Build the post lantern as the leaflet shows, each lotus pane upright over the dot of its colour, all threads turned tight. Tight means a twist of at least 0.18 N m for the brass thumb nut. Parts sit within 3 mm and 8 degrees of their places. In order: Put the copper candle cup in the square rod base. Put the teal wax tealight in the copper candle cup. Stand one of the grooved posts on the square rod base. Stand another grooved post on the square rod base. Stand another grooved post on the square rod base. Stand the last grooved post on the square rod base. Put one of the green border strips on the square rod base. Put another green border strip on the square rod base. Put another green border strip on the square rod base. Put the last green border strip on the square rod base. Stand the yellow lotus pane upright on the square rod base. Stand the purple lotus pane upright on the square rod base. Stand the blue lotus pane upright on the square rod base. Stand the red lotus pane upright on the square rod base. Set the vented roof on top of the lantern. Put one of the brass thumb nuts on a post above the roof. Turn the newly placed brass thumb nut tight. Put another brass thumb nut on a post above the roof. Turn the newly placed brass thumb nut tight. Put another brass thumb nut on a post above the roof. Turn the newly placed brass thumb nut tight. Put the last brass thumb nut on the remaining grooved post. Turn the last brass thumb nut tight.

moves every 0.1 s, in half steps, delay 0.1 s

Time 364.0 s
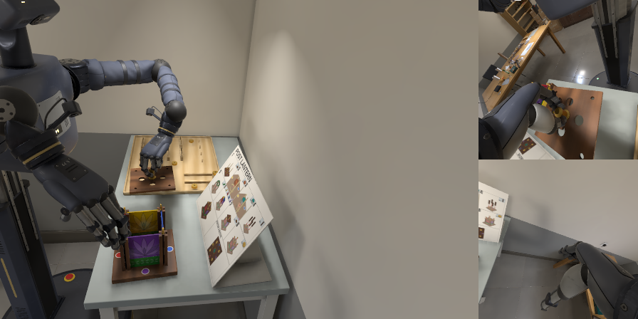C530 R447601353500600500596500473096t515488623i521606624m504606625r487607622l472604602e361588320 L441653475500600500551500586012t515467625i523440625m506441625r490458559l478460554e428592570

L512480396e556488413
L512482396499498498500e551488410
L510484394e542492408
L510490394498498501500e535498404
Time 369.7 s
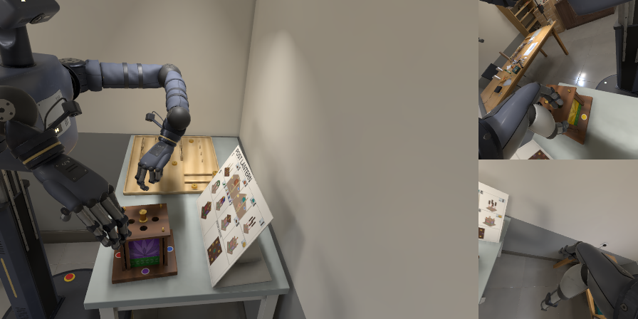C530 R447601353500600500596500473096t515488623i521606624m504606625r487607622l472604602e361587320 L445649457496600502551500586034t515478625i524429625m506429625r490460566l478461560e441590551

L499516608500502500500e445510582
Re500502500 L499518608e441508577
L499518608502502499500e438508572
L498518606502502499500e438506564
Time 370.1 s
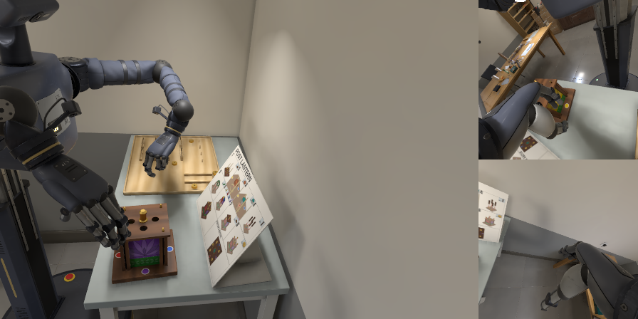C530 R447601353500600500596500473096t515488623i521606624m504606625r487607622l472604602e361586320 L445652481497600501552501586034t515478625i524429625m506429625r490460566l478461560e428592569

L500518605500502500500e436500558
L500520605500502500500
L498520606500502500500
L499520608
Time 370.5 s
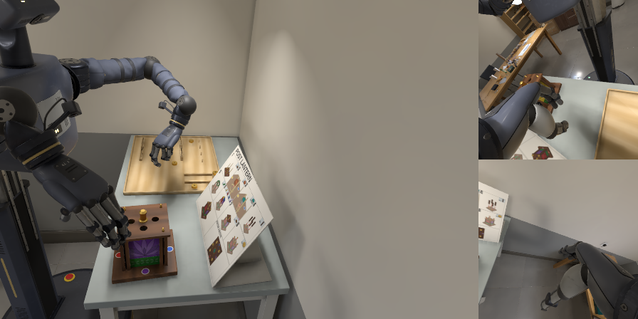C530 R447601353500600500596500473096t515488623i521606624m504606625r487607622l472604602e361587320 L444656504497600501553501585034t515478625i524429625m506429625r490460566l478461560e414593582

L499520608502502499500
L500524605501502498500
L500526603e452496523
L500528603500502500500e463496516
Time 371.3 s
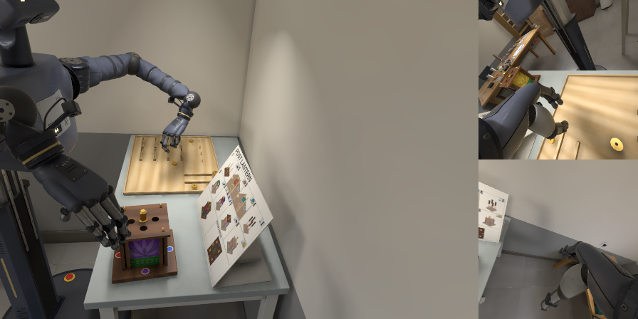C530 R447601353500600500596500473096t515488623i521606624m504606625r487607622l472604602e361587320 L444668550499600500555501584034t515478625i524429625m506429625r490460566l479461560e393594593

L501564584
L500574570502502499500
L498576550
L500570531499502498500
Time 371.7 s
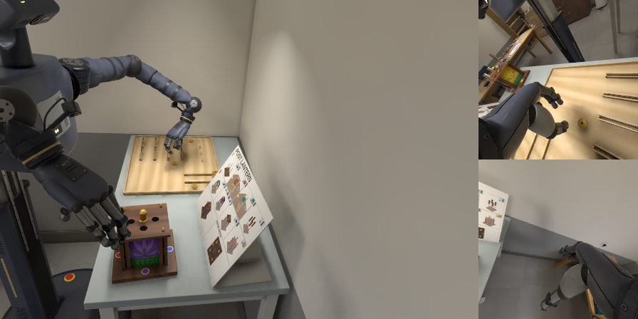C530 R447601353500600500596500473096t515488623i521606624m504606625r487607622l472604602e361588320 L444679566499600500556501583034t515478625i524429625m506429625r490460566l479461560e393597593

L500552515
L499534504
L500516500
hold
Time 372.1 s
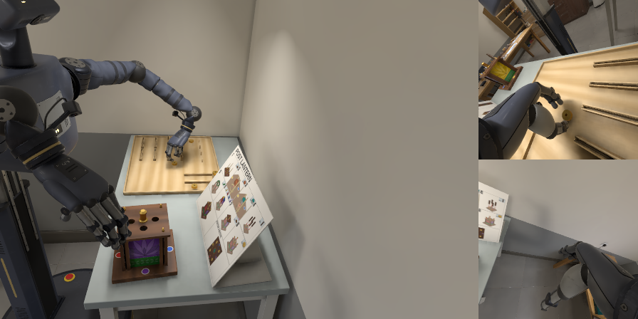C530 R447601353500600500596500473096t515488623i521606624m504606625r487607622l472604602e361588320 L444693572499600499557501582034t515478625i524429625m506429625r490460566l479461560e397602591

hold
L498510499502498499500
L498520499
L498524499
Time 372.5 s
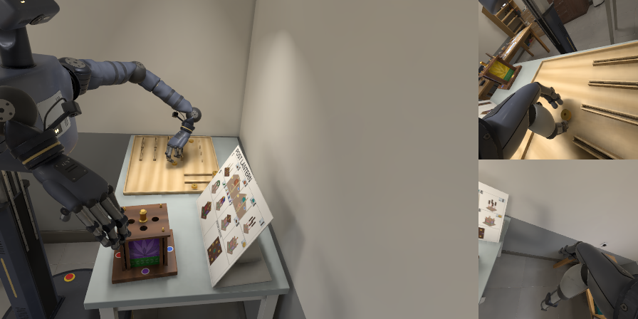C530 R447601353500600500596500473096t515488623i521606624m504606625r487607622l472604602e361588320 L444694572499600500556500583034t515478625i524429625m506429625r490460566l479461560e397603591

L500522500t500497500i500503500m500503500
L500518500t500494499i500502500m500502500
L500512500t500497500i500502500m500502500
L500506500t500494499i500502500m500502499r500499499
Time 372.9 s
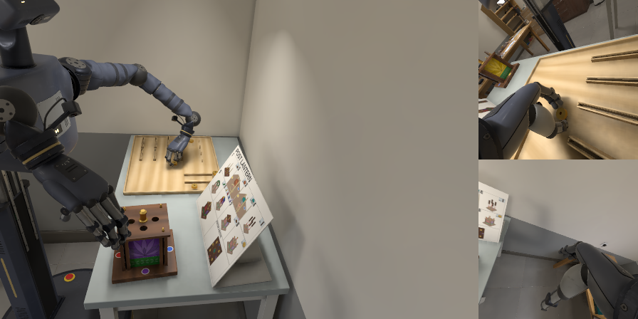C530 R447601353500600500596500473096t515488623i521606624m504606625r487607622l472604602e361588320 L443699572499600500556500583030t515476625i524431625m506431625r490460566l479461560e399605590

Lt500501500i500501500m500501500r500499500
hold
Lt500498500i500504500m500503500
Lm500505500
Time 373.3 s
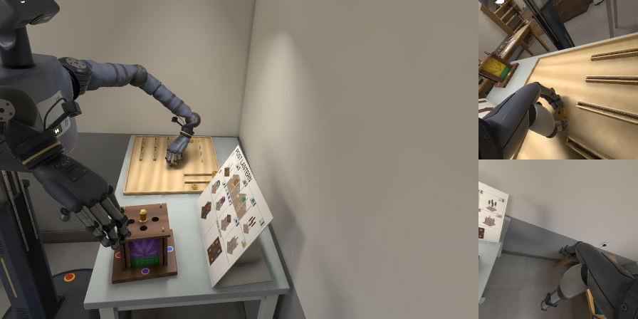C530 R447601353500600500596500473096t515488623i521606624m504606625r487607622l472604602e361588320 L443700572499600500556500583027t515474624i524432625m506432625r490459566l478461560e399605589

Lt500496500i500505500
Lt500499500i500504500m500504500
Lt500495499i500502499m500501499r500500499l500500499
Lt501489497i499504498m500503498r500500497l501500497
Lt501484495i499505498m500505497
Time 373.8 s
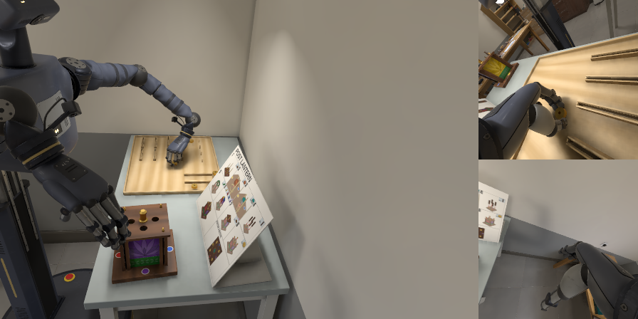C530 R447601353500600500596500473096t515488623i521606624m504606625r487607622l472604602e361588320 L443700572499600500556500583021t515472624i524437625m506436625r490459566l478461560e399605589

Lt501486496r500500497l501499497
Lt501486496i499508498m500507498r500500497l501500497
Ll500500498
Lr500500497l500500498
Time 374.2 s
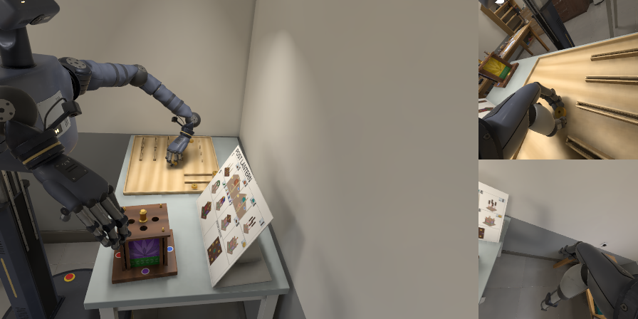C530 R447601353500600500596500473096t515488623i521606624m504606625r487607622l472604602e361588320 L443700572500600500556500583018t515469624i524436625m506436625r490459562l479460556e399605589

L500496500t501486496m499507497r500500497l500500498
L499480498t501485496l500499498
L502464493499498498500r499499497l500499498
L509452473499490498500e486474510
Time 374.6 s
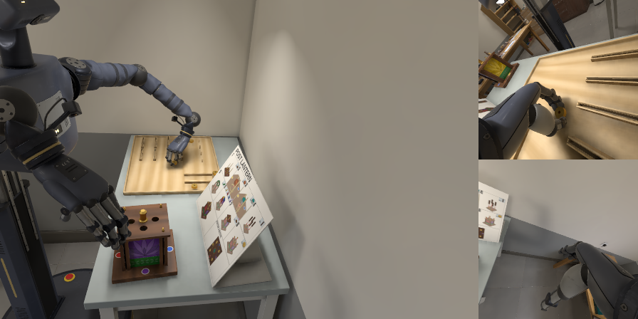C530 R447601353500600500596500473096t515488623i521606624m504606625r487607622l472604602e361588320 L443699572499600501556500583018t515469624i524436625m506437625r491460559l479460553e398605590

L515450447500482500500e487474507
L520452425500476500500r500499499l500499499e493480506
L523458412500472500500
L521462406500468500500
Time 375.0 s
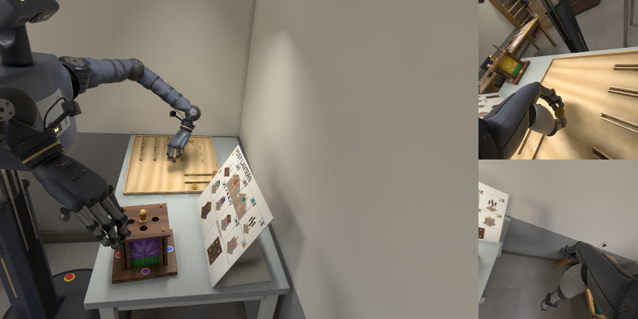C530 R447601353500600500596500473096t515488623i521606624m504606625r487607622l472604602e361587320 L446688562500600501546499589018t515469624i524436625m506437625r490459557l478459552e396600592

L520464402498468501500
L516466401498466501500
L513466399500466500500
L509468400500464500500e512488497
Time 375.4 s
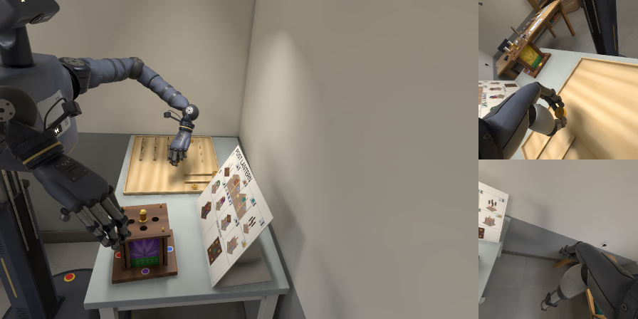C530 R447601353500600500596500473096t515488623i521606624m504606625r487607622l472604602e361587320 L451680541500600501523499597018t515469624i524436625m506437625r490458556l478459551e396598592

L507468399498464499500
L501468401498464499500
L497470400500464500500
L493470401500462500500
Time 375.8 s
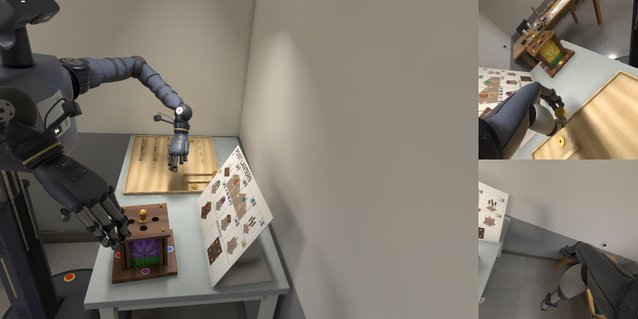C530 R447601353500600500596500473096t515488623i521606624m504606625r487607622l472604602e361587320 L452673519500600501497499600018t515469624i524436625m506437625r490458556l478459551e399596591

L489470402498462499500e537486482
L484472405498464501500
L480472406500464500500e546510471
L477472405500464500500e552528462
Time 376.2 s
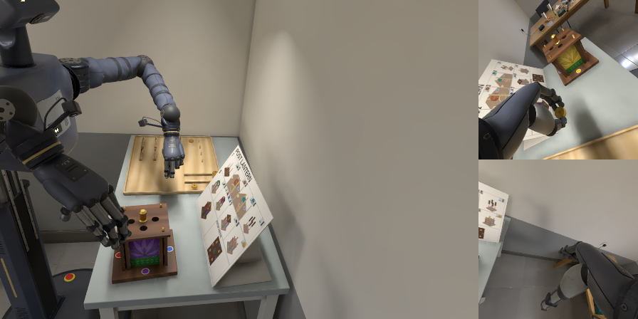C530 R447601353500600500596500473096t515488623i521606624m504606625r487607622l472604602e361587320 L450667498500600501470499595018t515469624i524436625m506437625r490458556l478459551e408594586

L475472405500464500500e562528451
L471470404500464500500
L467470403498462499500
L465472404498464499500
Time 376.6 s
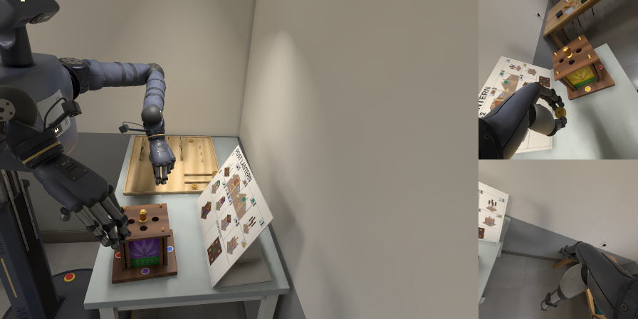C530 R447601353500600500596500473096t515488623i521606624m504606625r487607622l472604602e361587320 L445662479499600501449498586018t515469624i524436625m506437625r490458556l478459551e421600576

L463476404500466500500
L459478405500468500500e575526367
L456482408500470500500e562520358
L459488420500474500500
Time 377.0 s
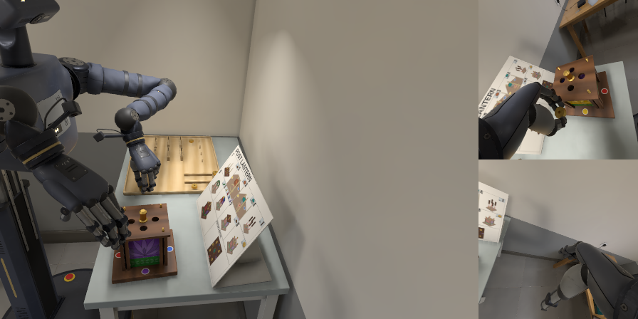C530 R447601353500600500596500473096t515488623i521606624m504606625r487607622l472604602e361587320 L438656458500600500429499570018t515469624i524436625m506437625r490458556l478459551e438607552

L464496433500480500500
L474506455499486498500
L483512475501490498500
L494510491
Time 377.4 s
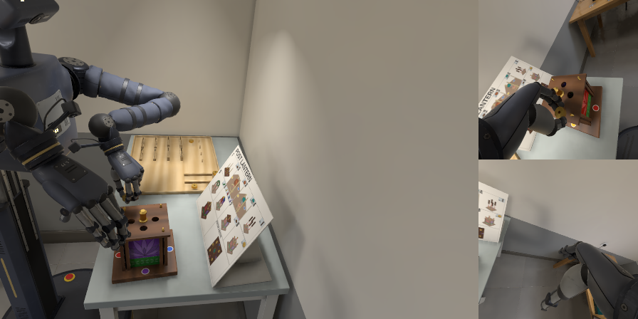C530 R447601353500600500596500473096t515488623i521606624m504606625r487607622l472604602e361587320 L429655441500600500417500555018t515469624i524436625m506437625r490458556l478459551e444612528

hold
hold
hold
L499512502499500502500
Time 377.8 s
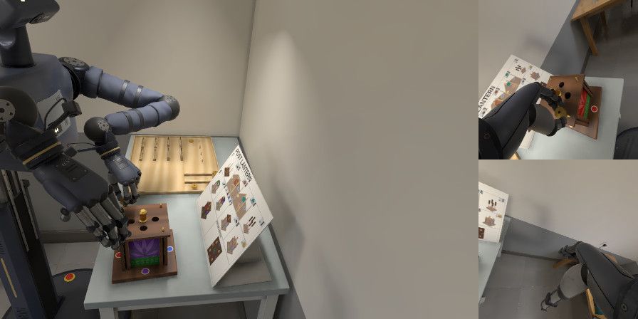C530 R447601353500600500596500473096t515488623i521606624m504606625r487607622l472604602e361587320 L428656440500600501416500554018t515469624i524436625m506437625r490458556l478459551e444613525

L497524503
L497524503498500501500
L498518501
L500514500
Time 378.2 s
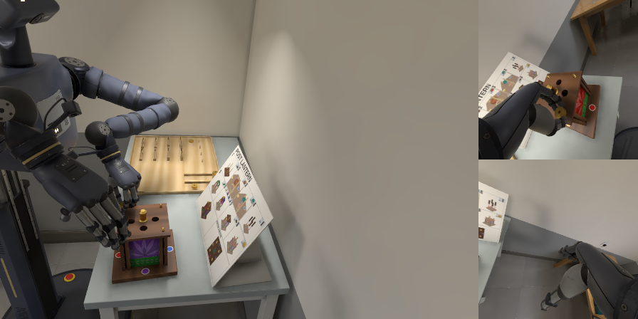C530 R447601353500600500596500473096t515488623i521606624m504606625r487607622l472604602e361587320 L428660440500600500416500554018t515469624i524436625m506437625r490458556l478459551e443616526

L498512501
L500508500
hold
hold
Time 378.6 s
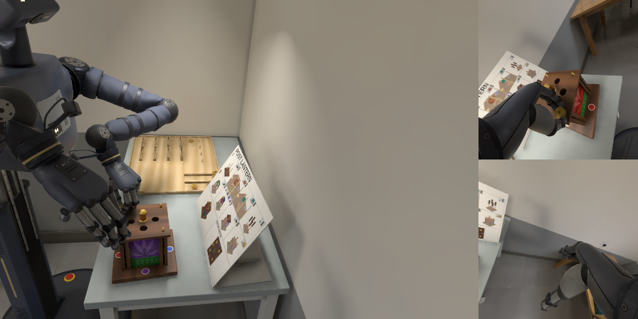C530 R447601353500600500596500473096t515488623i521606624m504606625r487607622l472604602e361587320 L428662440500600500416500554018t515469624i524436625m506437624r490458556l478459551e443617527

hold
L500502500500544500500e505468542
L501502502500588500500
L501500504500604500500
L499502502499602502500e501424553
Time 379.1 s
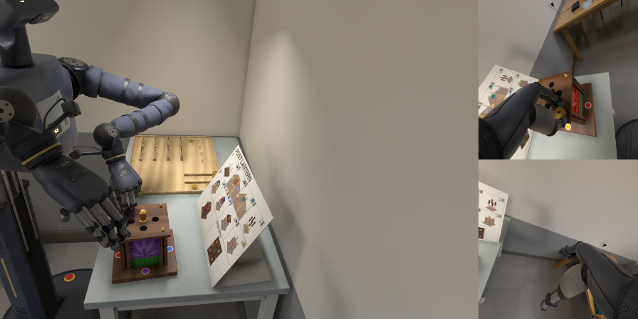C530 R447601353500600500596500473096t515488623i521606624m504606625r487607622l472604602e361587320 L428662440500600500436499577017t516469624i524437625m505437624r490458556l478459551e443611535

L501502502499588502500t499486495i498508498m501506498r500499499e507410521
L501500502498574501500
L501500502498566501500
L502502501498562501500
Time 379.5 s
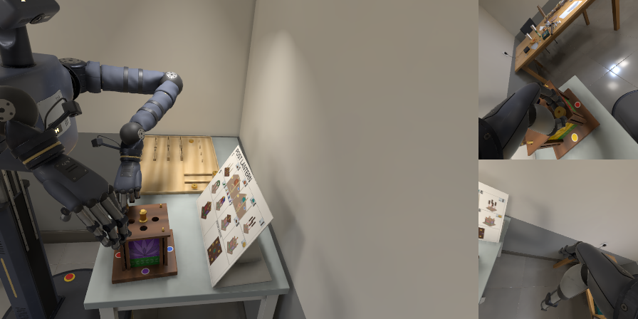C530 R447601353500600500596500473096t515488623i521606624m504606625r487607622l472604602e361587320 L428662441500600501497499600017t516468624i524437625m506436625r490457556l478459551e444594540

L502500499498562501500e504504484
L502500499500562500500e500554494
L502502499500568500500e498582484
L502502499500586500500e500578461
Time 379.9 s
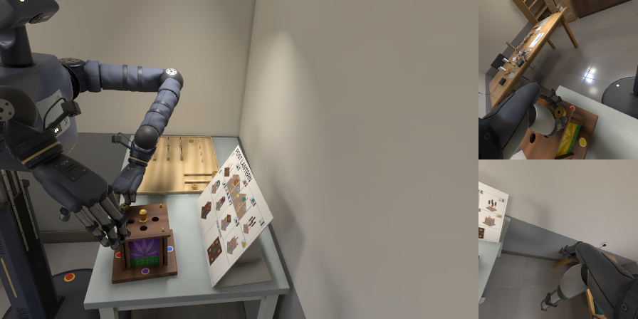C530 R447601353500600500596500473096t515488623i521606624m504606625r487607622l472604602e361587320 L428662441500600500542500591017t515469624i524437625m506436625r490457556l478459551e445594538

L502500499500600500500
L501500498500606500500
L501500498500608500500e510502402
L501500498500606500500
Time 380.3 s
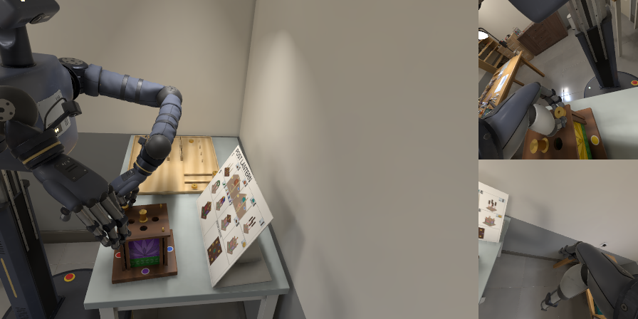C530 R447601353500600500596500473096t515488623i521606624m504606625r487607622l472604602e361587320 L428663440500600500591501542017t516469624i524437625m506436625r490457556l478459551e446606525

L499500498500596500500t499491497i499505498m500504498
L499500498502562499500t500498500i500501500m500501500
L499500498501516498500t500501500i500499500m500499500e496510485
L498500501501456498500t499502500i500498500m500497500
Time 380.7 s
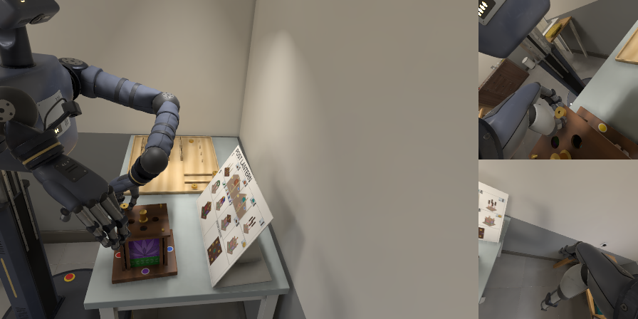C530 R447601353500600500596500473096t515488623i521606624m504606625r487607622l472604602e361587320 L428663440498600499598502479018t516469624i524436625m506436624r490457556l478459551e447605508

L499500502502414499500t499503500i499497500m500496500
L499498504502398499500t500503500
L499498502500394500500
L498500501500392500500i500498500r500501501l500501501
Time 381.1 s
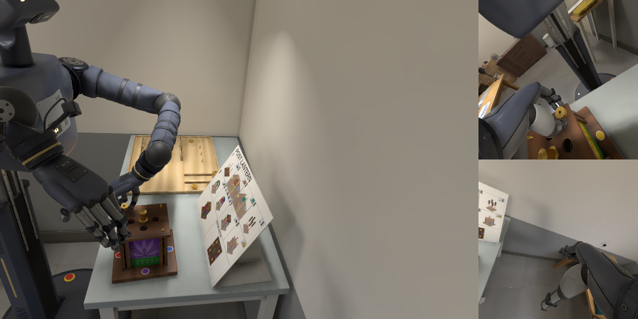C530 R447601353500600500596500473096t515488623i521606624m504606625r487607622l472604602e361587320 L428662440499600500596500529025t515473624i523433626m506433625r490457556l478459551e446609521

L498500501500396500500t500501500m500499500r500501502l501502503e487488584
L500498500500404500500t500501500r500500505l501502505
L500498500500412500500t499501500r500501504e488490551
L498498501500414500500r500501507e477538539
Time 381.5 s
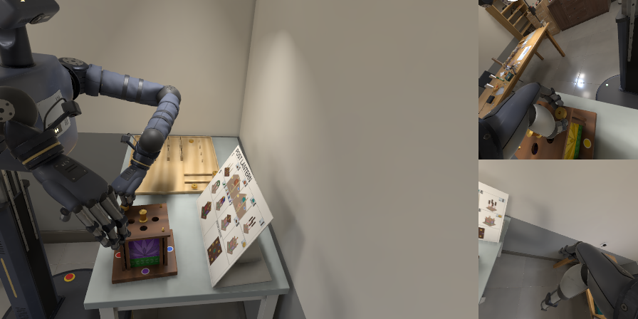C530 R447601353500600500596500473096t515488623i521606624m504606625r487607622l472604602e361587320 L428662440499600500549500587028t516474624i523431626m506431625r490458558l479460554e443607538

L496500501500414500500l500500502e463588526
L498500501499410498500r500501504e452618504
L502500501499402498500l500500502e456608480
L502500499502394499500t500496501i500505500m500504501r500500501l500500503
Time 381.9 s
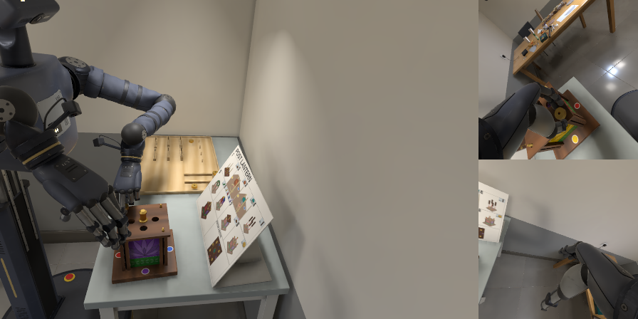C530 R447601353500600500596500473096t515488623i521606624m504606625r487607622l472604602e361587320 L428662440499600500486500599029t515475624i523431626m506431625r490460565l479461557e436623543

L501500498502392499500
L501500498501408498500t500496500i500506500m500505500
L500500500501444498500t500497499i500502499m500502499
L500500500502490499500t501491498i500503499m500503499r500500499l501500498
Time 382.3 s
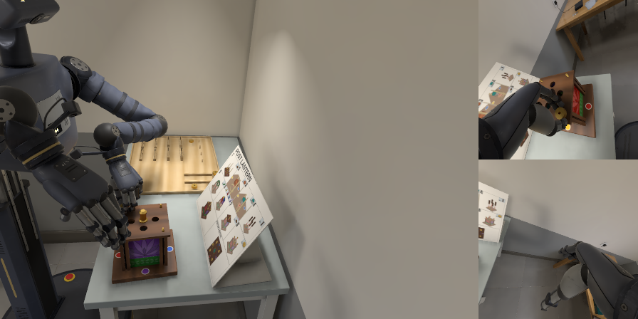C530 R447601353500600500596500473096t515488623i521606624m504606625r487607622l472604602e361587320 L428662440499600499422500563022t514473625i523436626m506435626r490460566l478461560e431638531

L501500502502548499500t502485496i499505498m500505498r500500497
L501500502502590499500t502483495i499507498m500507497l501500497e519444572
L501500502500604500500r500500497l501500497
L502500501498606501500t500484495i499508498m500508497r500500497
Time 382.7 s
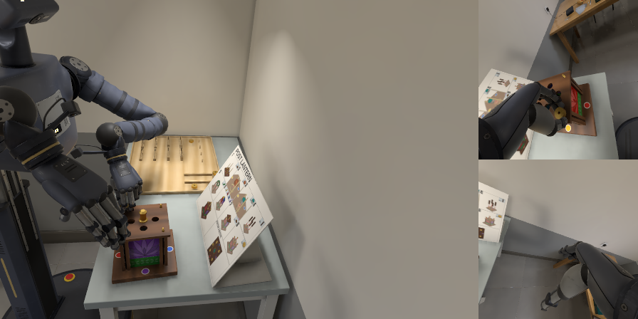C530 R447601353500600500596500473096t515488623i521606624m504606625r487607622l472604602e361587320 L428662440499600500441499581018t516470624i523438625m506436625r490460564l479461558e432633537

L502500499498606501500l500500498e530424529
L502500499498602501500r500500497l500500498e542402504
L504498499498594501500i499507498l500500498e537420482
L504498499498590501500r500500497l500499498
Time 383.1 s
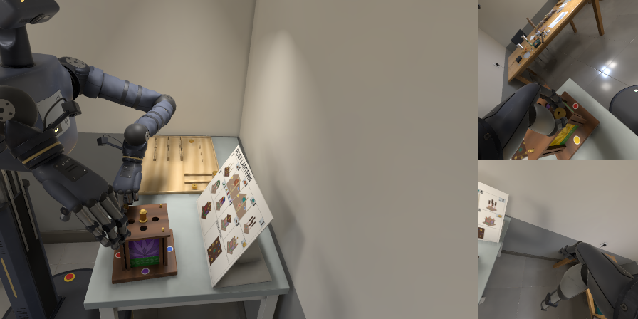C530 R447601353500600500596500473096t515488623i521606624m504606625r487607622l472604602e361587320 L428663440500600501506499600017t516470624i523438625m506437625r491460561l479461555e439616543

L502500499498596501500
L502500499498602501500t498485495i499506498r499499498l500499498
L501500498498606501500
L501498498500608500500
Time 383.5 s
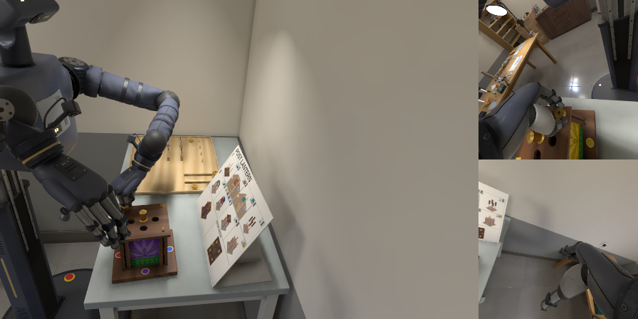C530 R447601353500600500596500473096t515488623i521606624m504606625r487607622l472604602e361587320 L428662441500600500568500573017t516470624i524438625m506437625r491460558l479460553e443612532

L501498496500608500500m499507497r500499499l500499499e513484398
L499498496501606502500t499487496m500506497
L499498496501578502500t500494499i500502499m500503499
L499498496500538500500t500501500i500499500m501500500r500501501l500501501
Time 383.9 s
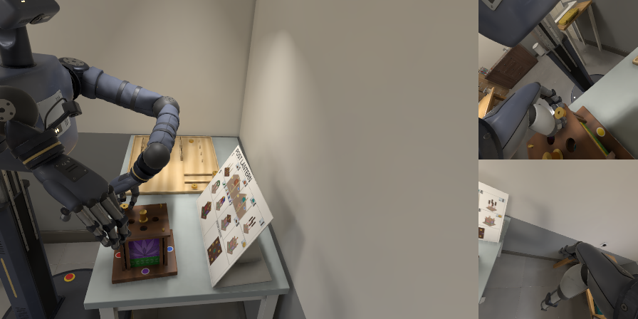C530 R447601353500600500596500473096t515488623i521606624m504606625r487607622l472604602e361587320 L428662441500600500600500494018t515470624i524438625m506437625r490459557l478459551e446610512

L498498499500480500500t500502500i500498500m500498500
L498500499500428500500t499503500i500498500m500497500e500510562
L498500501500402500500t499503500i500497500m500496500
L499500502501396502500e492506597
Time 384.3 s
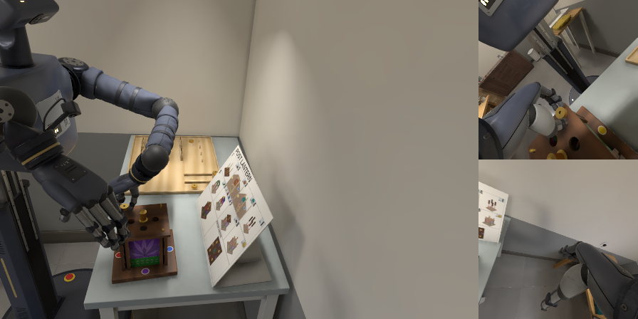C530 R447601353500600500596500473096t515488623i521606624m504606625r487607622l472604602e361587320 L428662440500600500600500494022t516472624i524436625m507435625r490460557l478460552e446611514

L499500502501394502500i500498500m500498500
L500498500500394500500i500498500r500500503l501501503
L498498501498400501500t500501500r500501504
L498500501498408501500i500498500
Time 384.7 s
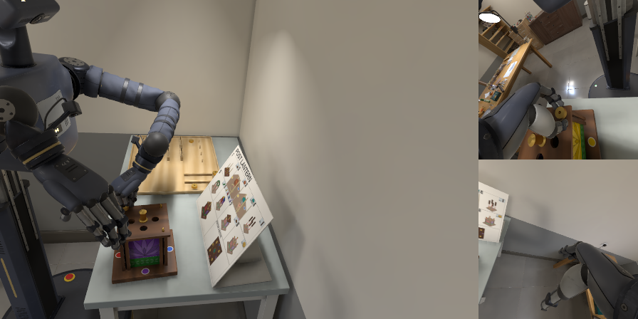C530 R447601353500600500596500473096t515488623i521606624m504606625r487607622l472604602e361587320 L428663440500600501568500573028t515475624i524433625m507431625r490460558l478460553e443612534

L498500501500412500500m500499500r500500505l500500502e480522542
L498500501500412500500e463578526
L498500501500408500500l500500502e454602508
L500500500500400500500r500500502
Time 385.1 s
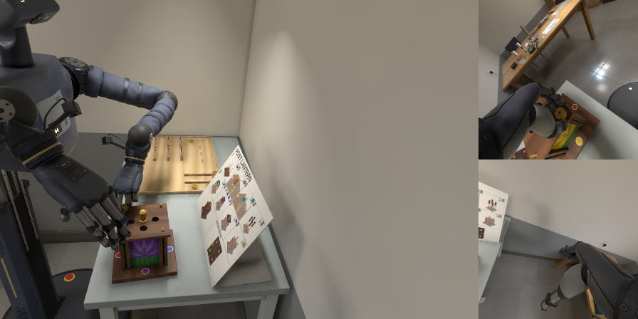C530 R447601353500600500596500473096t515488623i521606624m504606625r487607622l472604602e361587320 L428662440499600500507500600030t515475624i524431625m507431625r490460564l478461556e438618543

L500500500502394499500t500495500i500504500m500505500l501500503
L499500498502394499500r500500501
L499500498502402499500i499504500m500505500l500500502
L499500498502436499500t500499500i499504500m500504500
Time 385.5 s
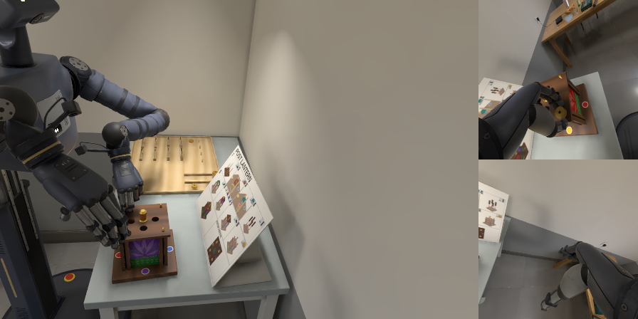C530 R447601353500600500596500473096t515488623i521606624m504606625r487607622l472604602e361587320 L428662440499600499436500577024t515472624i524434625m507434625r490460566l479461559e432634536

L500500500502470499500t500495499i499501500m499502499
L501502502502490499500t501489497i500503499m499504498r500500497l500500498
Lt502482495i499505498m499506497l501500497
L500500500t501484495r500500497
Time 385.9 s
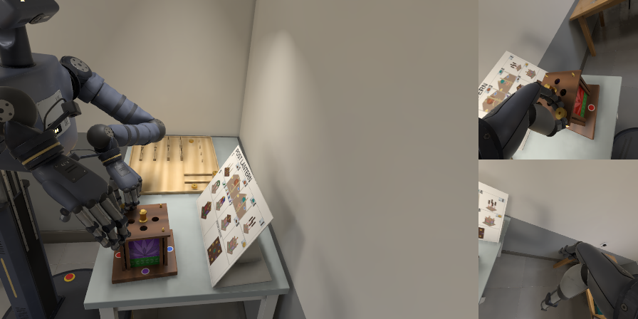C530 R447601353500600500596500473096t515488623i521606624m504606625r487607622l472604602e361587320 L428662440499600499416500554021t515471624i523436625m506436625r490460566l478461559e430639528

Lt501484495i499507498m500507497r500500497l501499497
L502500499502510499500r500500497
L502500499500548500500r500500497l500500498
L500500500500586500500m500507498r500500497l500500498
